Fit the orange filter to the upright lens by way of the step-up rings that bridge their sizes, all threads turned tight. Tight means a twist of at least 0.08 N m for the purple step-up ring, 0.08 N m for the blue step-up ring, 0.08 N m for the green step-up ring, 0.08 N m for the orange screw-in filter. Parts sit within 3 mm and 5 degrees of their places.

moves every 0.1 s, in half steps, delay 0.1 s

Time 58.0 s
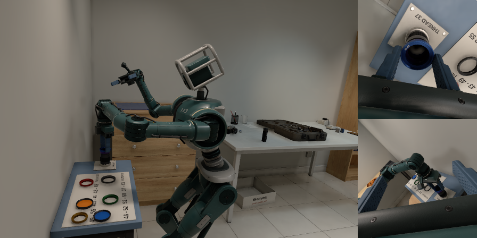C514 R421534590475514404412538529110e466590667 L418613525500600500555500416052e466568468

L500502500502598500500
L500504500502596500500
L500504500500598500500
L500502500500598500500
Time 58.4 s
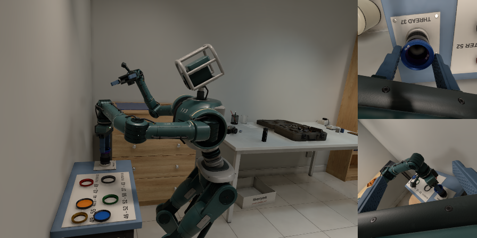C514 R421534590475514404412538529110e466590667 L418613525500600500486500401052e466569468

L500502500500596498500
L500504500500596498500
L500504500500598500500
L500502500500598500500
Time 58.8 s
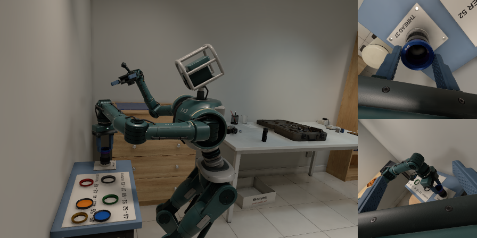C514 R421534590475514404412538529110e466590667 L418613525500600500432500427052e466570468

L500502500500596500500
L500502500500598498500
L500502500502598498500
L500502500502598500500
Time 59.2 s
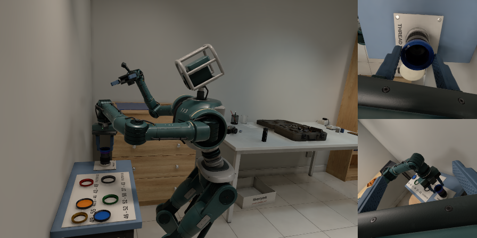C514 R421534590475514404412538529110e466590667 L418613525500600500400500498052e466571468

L500502500500598500500
L498502500500598500500
L498502500500596500500
L498502500500598500500
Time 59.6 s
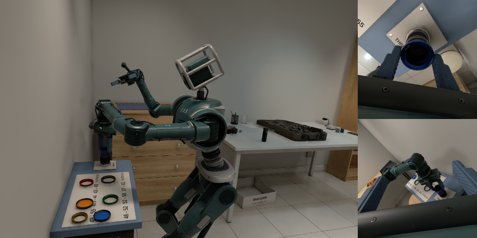C514 R421534590475514404412538529110e466590667 L418613525500600500423500564052e466572468

L498502500500598500500
L498502500502598500500
L498502500502598500500
L498502500500598500500
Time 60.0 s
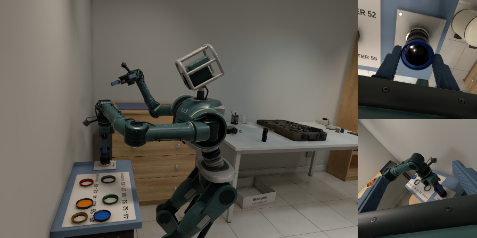C514 R421534590475514404412538529110e466590667 L418614525500600500483500599052e466572468

L498502500500596500500
L498502500502598500500
L498504500502594500500
L498504500500564500500
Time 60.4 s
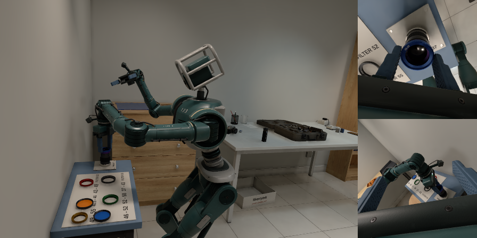C514 R421534590475514404412538529110e466590667 L418614525500600500551500586052e466573469

L498502500500528500500
hold
hold
L500500500500500500500
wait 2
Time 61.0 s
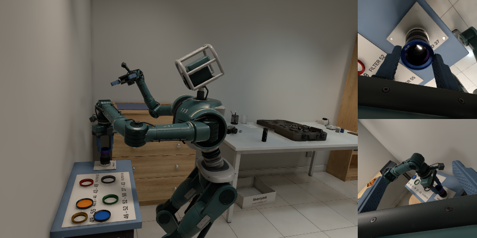C514 R421534590475514404412538529110e466590667 L418614525500600500568500573052e466573469

hold
L500500500500498500509
L498502500500488500500
L498502500500474500500
L498502500500440500500
L498502500500406500500
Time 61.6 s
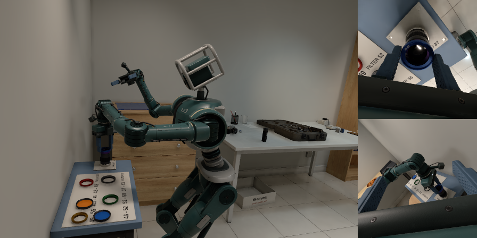C514 R421534590475514404412538529110e466590667 L418614525500600500562500579052e466573469

L498502500500390502500
L500502500500386502500e500500498
L502500500498386500500
L500498500498386500500
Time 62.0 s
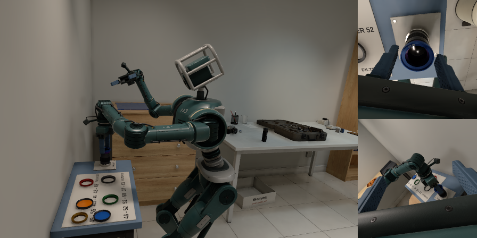C514 R421534590475514404412538529110e466590667 L418614525500600500493500600061e466574469

L500500500500386500500
L500500500500386500500
L500500500500388500500e500502500
L500500500500386500500
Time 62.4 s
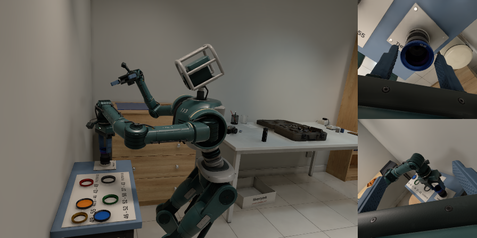C514 R421534590475514404412538529110e466590667 L418614525500600500429500570061e466575469

L500500500498386500500
L500500500498388500500e500502502
L500500502500388500500
L500500500500386500500e500496498
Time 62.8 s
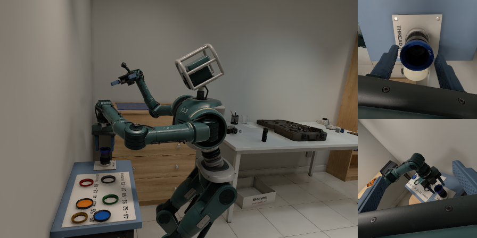C514 R421534590475514404412538529110e466590667 L418614525500600500401500486061e465575469

L500500500498386500500e500484498
L500498500498386500500e501478496
L500498500500386500500
L500500498500384500500
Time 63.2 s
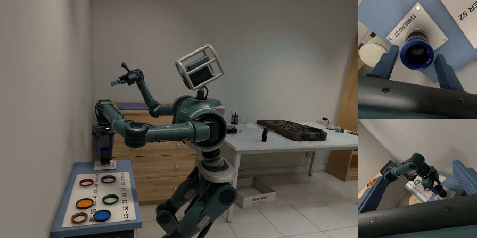C514 R421534590475514404412538529110e466590667 L418614525500600500443500418061e465573469

L500500500500388500500
L500500500500388500500
L500500500498386500500e500498500
L500500500498388500500
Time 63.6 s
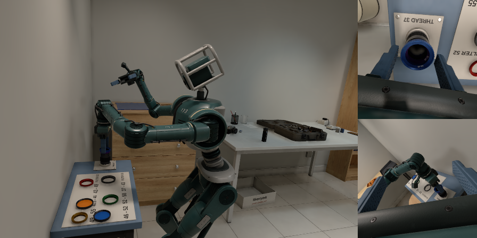C514 R421534590475514404412538529110e466590667 L418614525500600501522500403061e466574469

L500500500498386502500
L502500500500388502500
L500500500500388500500
L500500500500386500500e500502500
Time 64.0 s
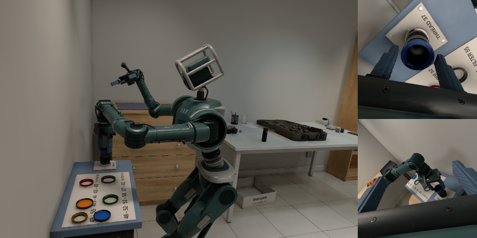C514 R421534590475514404412538529110e466590667 L418614525500600500586500450061e466575469

L500500500500386500500
L500500500500394500500
L500500500500432500500
L500500500500474500500
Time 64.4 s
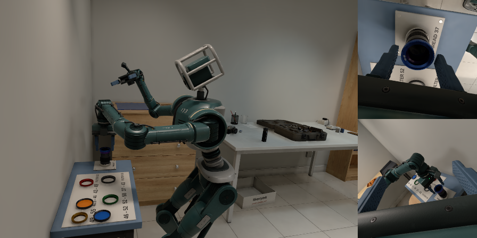C514 R421534590475514404412538529110e466590667 L418614525500600500596500528061e466575469

hold
L500500500
L500500500500502500488
L500500500500512500500
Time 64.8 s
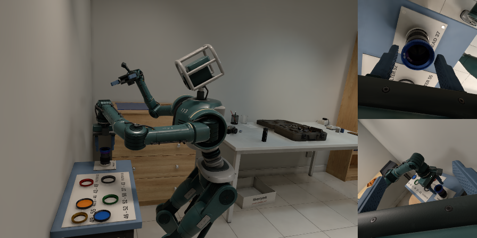C514 R421534590475514404412538529110e466590667 L418614525500600501592500539061e466576469

L500500500500528500500
L498500500500562500500
L498500500500594500500e500492500
L498500500500608500500
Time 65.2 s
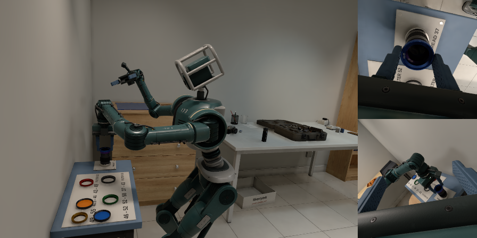C514 R421534590475514404412538529110e466590667 L418614525500600500599500516052e466576469

L500500500500612500500
L500500500500614500500
L500500500502614500500e501490496
L500500500502612500500
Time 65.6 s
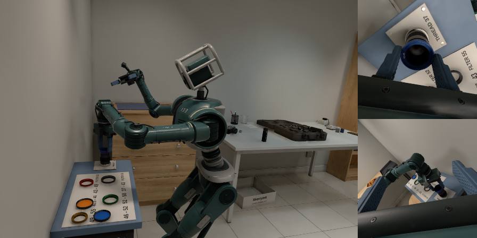C514 R421534590475514404412538529110e466590667 L418614525500600500586500449052e465575469

L500500500500614500500
L500500500500614500500
L500500500500612500500
L500500500500614498500e500492500
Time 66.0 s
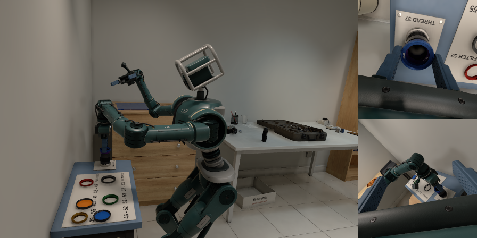C514 R421534590475514404412538529110e466590667 L418614525500600500511500401052e466574469

L500500500500614498500
L500500500502612500500
L500500500502612500500
L500500500500614498500
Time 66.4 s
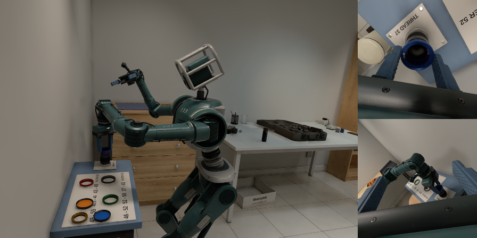C514 R421534590475514404412538529110e466590667 L418614525500600500435500424052e466573469

L500500500500612498500e500494500
L500500500502614498500
L500500500502614500500
L498500500500612500500
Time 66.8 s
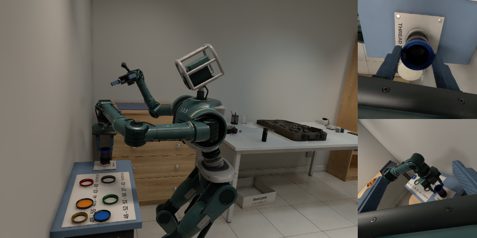C514 R421534590475514404412538529110e466590667 L418614525500600500400500496052e466572468

L498500500500614500500
L498500500500612498500e498494500
L498500500500612500500
L498500500500614500500
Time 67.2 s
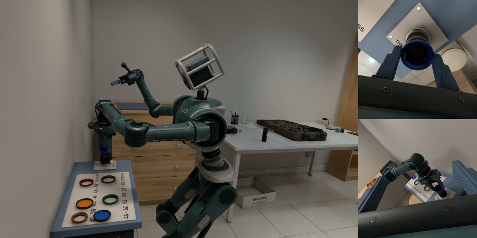C514 R421534590475514404412538529110e466590667 L418614525500600500429500570052e466572469

L498500500500614500500
L498500500500612500500e500496498
L498500500502614500500
L498500500502612500500
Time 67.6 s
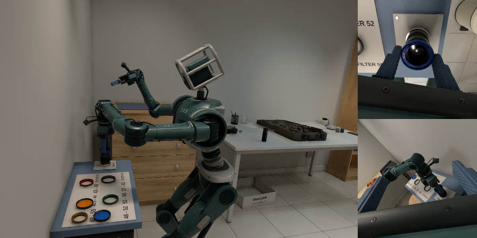C514 R421534590475514404412538529110e466590667 L418614525500600500493500600052e466572469

L498500500502606500500
L498500500500568500500
L498500500500526500500
hold
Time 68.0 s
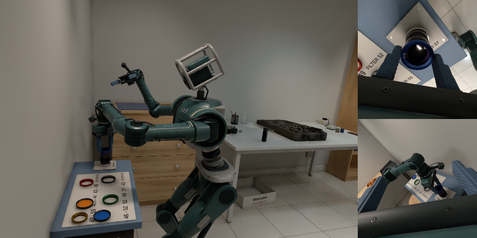C514 R421534590475514404412538529110e466590667 L418614525500600500566500575052e466572469

hold
L498500500500488500509e500494498
L498500500500474500500
L500500500500440500500
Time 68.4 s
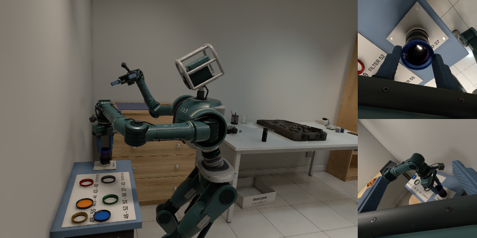C514 R421534590475514404412538529110e466590667 L418614525500600500566500575053e466572469

L502500500500406500500
L500500500500390500500e498500498
L500500500500386500500
L500500500498386502500
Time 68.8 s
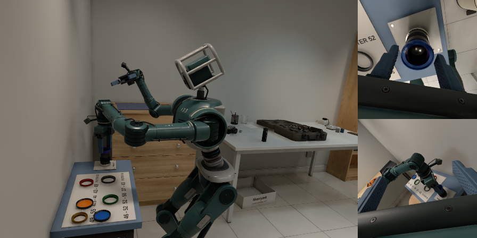C514 R421534590475514404412538529110e467590667 L418614525500600500514500599061e466572468

L500498500498386500500
L500500500500386500500e498498500
L500500500500388500500
L500500500498386500500
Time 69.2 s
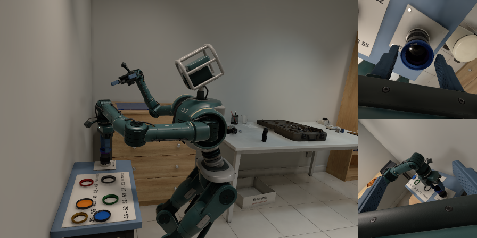C514 R421534590475514404412538529110e466590667 L418613525500600500445500583061e466572468

L500500500498386500500
L500500500500386500500e500500498
L500500500500388502500
L500500500498386500500
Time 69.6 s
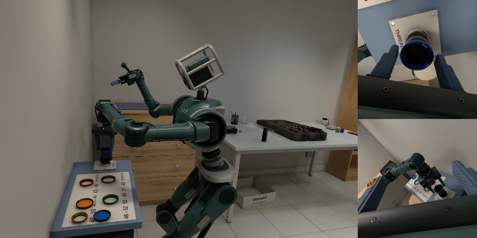C514 R421534590475514404412538529110e466590667 L418614525500600500400500506061e466573468

L500500500500386500500
L500500500500386500500e500498498
L500500500500388500500
L500500500498388500500
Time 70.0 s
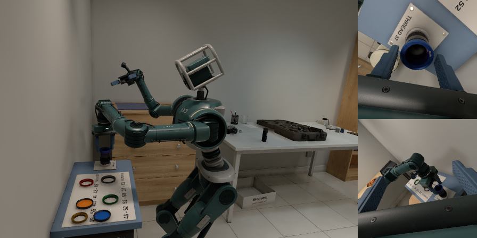C514 R421534590475514404412538529110e466590667 L418614525500600500421500438061e466573468

L500500500498386500500
L500500500500386500500
L500500500500388500500e500502500
L500500500500388500500
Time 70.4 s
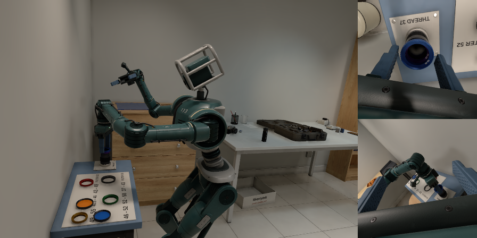C514 R421534590475514404412538529110e466590667 L418614525500600500502500400061e466574469

L500500500498386502500
L500502500498386500500e500498500
L500500500500388500500
L500498500500386502500
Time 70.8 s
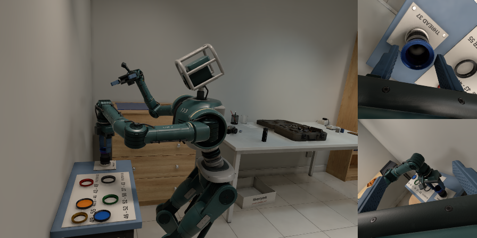C514 R421534590475514404412538529110e466590667 L418614525500600500574500433061e465574469

L500500500500386502500
L500500500500388500500
L500500500500394500500
L500500500500432500500
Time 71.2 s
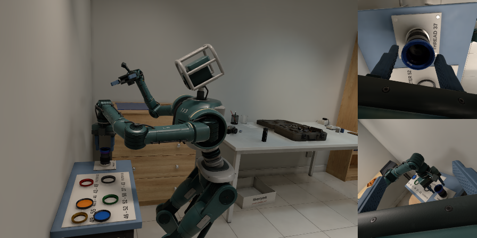C514 R421534590475514404412538529110e466590667 L418614525500600500600500499061e466575469

L500500500500474500500
hold
hold
L500500502500512500489e500494500
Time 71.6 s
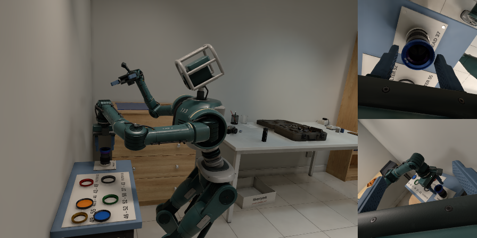C514 R421534590475514404412538529110e466590667 L418614525500600500592500539061e466576469

L500500502500530500500
L500500500500562500500
L498500498500594500500
L498500498500610500500
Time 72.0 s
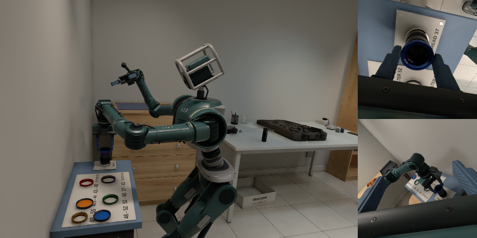C514 R421534590475514404412538529110e467590667 L418614525500600500599500517052e466575469

L498500498500612500497e500490498
L498500498500614500497
L498500498500612500497
L498500500502612500497
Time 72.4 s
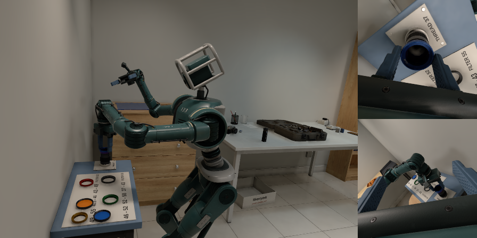C514 R421534590475514404412538529110e467590667 L418614525500600500580500440052e466574469

L498500500502614500497
L498500500500614500500e500490498
L498500500500612500500
L498500500500612500500
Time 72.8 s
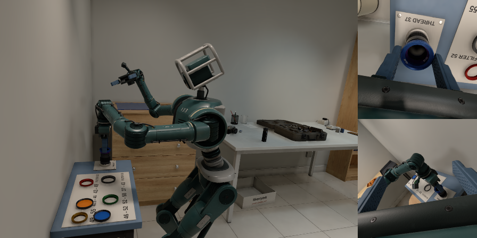C514 R421534590475514404412538529110e467590667 L418614525500600500521500402052e466573469

L498500500502614500500
L498500500502614500500
L498500500502614500500
L498500500500612500500e500490498
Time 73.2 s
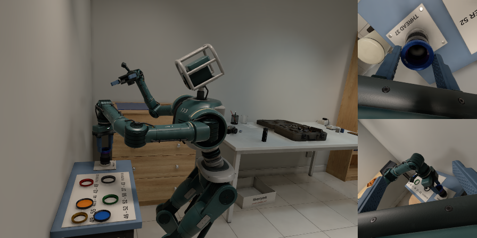C514 R421534590475514404412538529110e466590667 L418614525500600500435500424052e466573468

L498500500500612500500
L498500500500612498500
L498500500502612498500
L500500500502612500500
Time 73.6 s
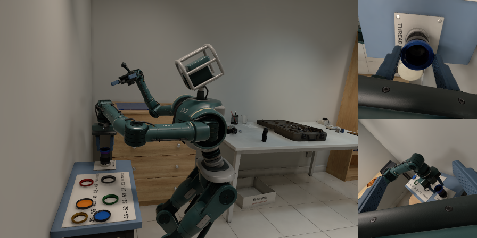C514 R421534590475514404412538529110e466590667 L418614525500600500400500496052e466572468

L500500500502614500500
L500500500500614500500e498494500
L500500500500614500500
L500500500500612500500
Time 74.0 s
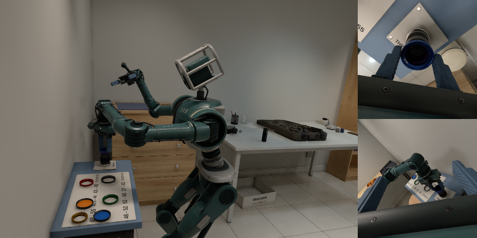C514 R421534590475514404412538529110e466590667 L418614525500600500429500570052e466572468

L500500500500612500500
L500500500500614500500e500492502
L500500500502614498500
L500500500502612498500
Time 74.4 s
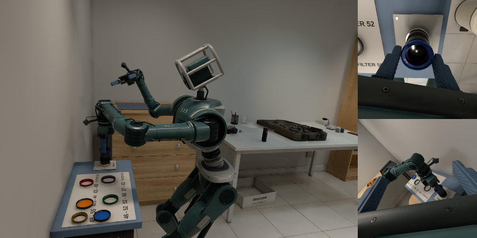C514 R421534590475514404412538529110e466590667 L418614525500600500503500600052e466572468

L500500500502606500500
L500500500500568500500
L500500500500526500500
hold
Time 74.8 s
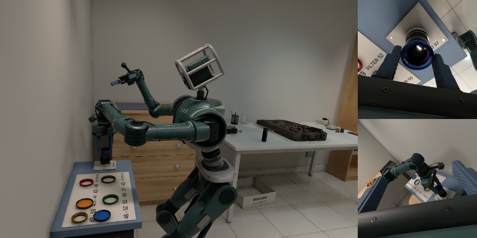C514 R421534590475514404412538529110e466590667 L418614525500600500564500577052e466572468

hold
L500500498500490500509
L500500498500474500500
L500500500500442500500
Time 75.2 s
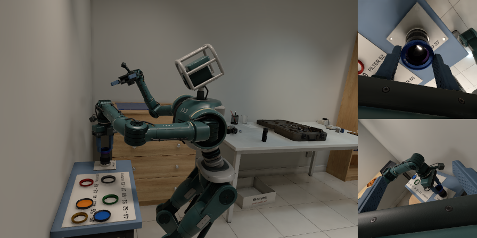C514 R421534590475514404412538529110e466590667 L418614525500600500566500575055e466572468

L500500502500412500500e498498500
L500500502500396500500
L500500500500394500500
L500500498498392500500e498500500
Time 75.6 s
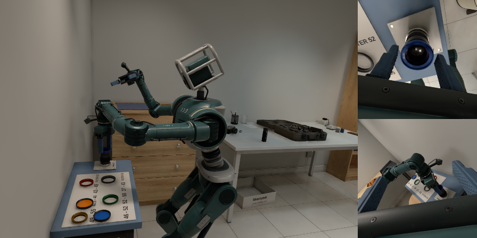C514 R421534590475514404412538529110e466590667 L418614525500600500525500597061e466572468

L500500500498392500500
L500500502500394500500
L500500500500392500500e500500498
L500500500498392500500
